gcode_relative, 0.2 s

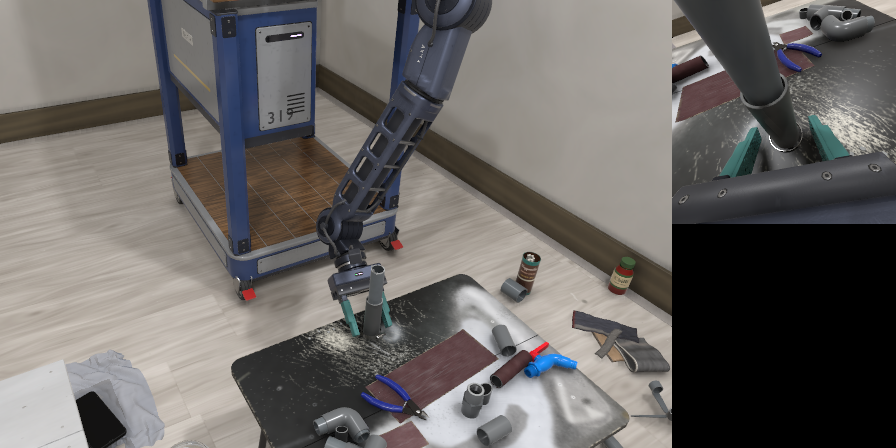R 777 -159 277, 80 -10 -59, -12 -99 0, 63. Camera 1459 -678 1118, -70 43 -57, 50 86 4

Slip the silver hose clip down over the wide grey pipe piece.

G91 G1 X-11.4 Y1.1 Z7.9 A0.0 B0.0 C0.0 S66.4
